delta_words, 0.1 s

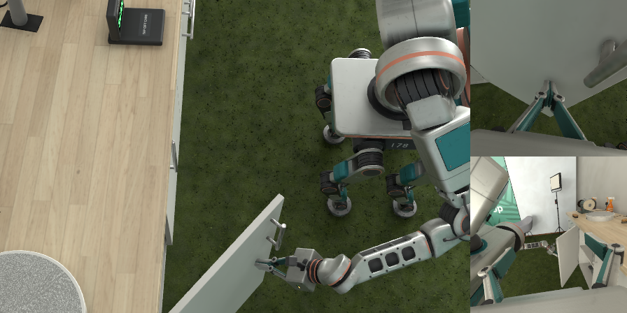R 205 1047 1174, 0 7 -100, -100 -8 -1, 144. L 129 1627 521, -71 64 29, 37 -1 93, 0. Camera 2196, 3 88 47, 100 -3 0

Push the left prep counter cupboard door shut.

R right 0 open 1 L left 47 up 1 away 39 tipright 1 open 1
